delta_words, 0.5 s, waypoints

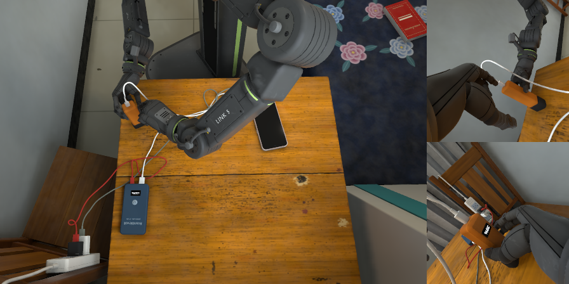R -233 828 385, 44 19 -88, -90 15 -42, 29, tips 13 18 105, 21 59 105, 4 61 106, -8 37 47, -18 35 43. L -162 750 332, -50 85 15, 59 46 -67, 45, tips 13 0 104, 12 -78 106, 5 -37 63, -8 -33 55, -18 -33 50. Base. Camera 1551, 0 94 34, 100 0 0

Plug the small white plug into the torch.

R down 1 tipaway 0 close 15t502524492i499490498m500487495r499499500l500500500 L left 12 up 3 away 2 tipaway 10 ccw 14 tipright 9 close 31t500478500i500520499m500500500r500500500l501500500 B500500500
